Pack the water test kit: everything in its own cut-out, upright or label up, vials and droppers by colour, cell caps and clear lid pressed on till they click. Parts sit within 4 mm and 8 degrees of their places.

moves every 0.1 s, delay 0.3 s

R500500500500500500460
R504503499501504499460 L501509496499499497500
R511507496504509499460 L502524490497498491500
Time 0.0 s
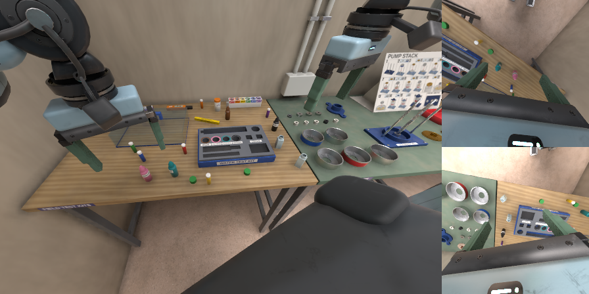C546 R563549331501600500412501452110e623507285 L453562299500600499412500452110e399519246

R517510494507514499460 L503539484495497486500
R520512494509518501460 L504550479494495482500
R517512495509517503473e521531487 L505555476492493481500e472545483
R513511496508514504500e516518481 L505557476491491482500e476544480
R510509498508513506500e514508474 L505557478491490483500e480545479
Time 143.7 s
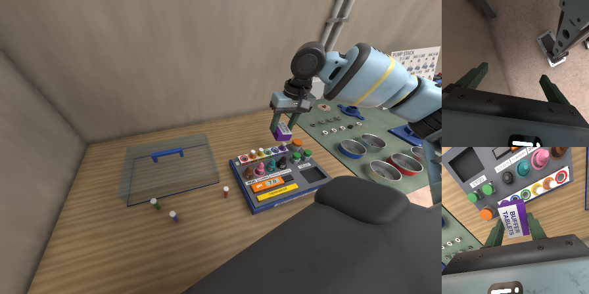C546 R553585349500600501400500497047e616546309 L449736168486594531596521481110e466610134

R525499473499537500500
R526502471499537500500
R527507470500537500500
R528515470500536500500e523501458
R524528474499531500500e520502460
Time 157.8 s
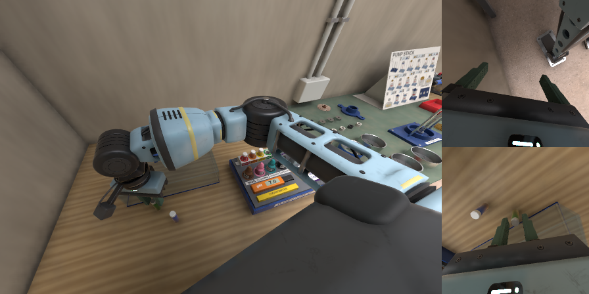C546 R450612298501600501400501507028e523555321 L449736168486594531596521481110e466610134

R500500500500500500484
hold
hold
hold
hold
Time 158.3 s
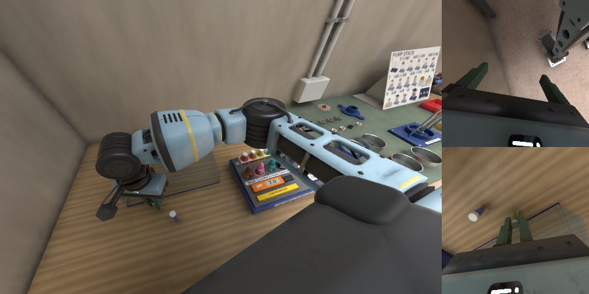C546 R450613298501600501400501507015e523556320 L449736168486594531596521481110e466610134

hold
R501484501
R504468502500501500500
R512457506500502500500e511475507
R522456510500504500500e520474510
R532460516500506500500e531478513
R540469519500507499500e540485514
R545477522500508499500e545490513
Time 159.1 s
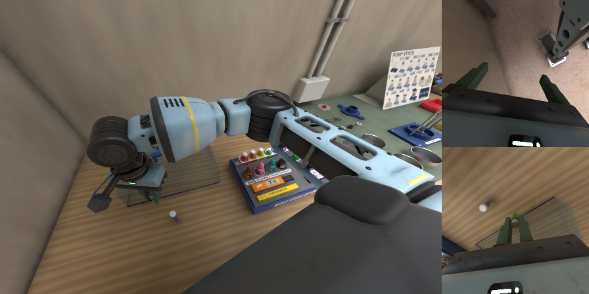C546 R452602299501600501400501509015e525550322 L449736168486594531596521481110e466610134

R546482523500509500500e549493511
R548487523499510500500e551496508
R549488523500511500500e550495504
R549489524500511499500
R548490524500511499500
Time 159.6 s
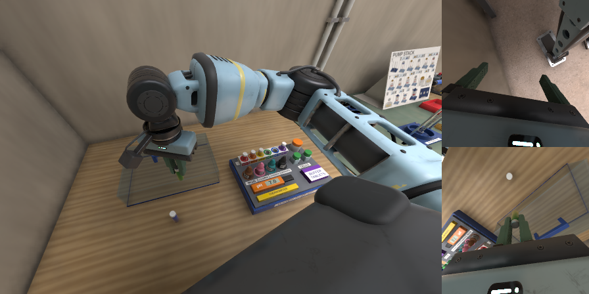C546 R473585309501600502402500522015e547542329 L449736168486594531596521481110e466609133

R548491524500511500500
R548490524500510500500
R549490524500510499500
R548491524500511499500e545498486
R549494524500510500500e544499483
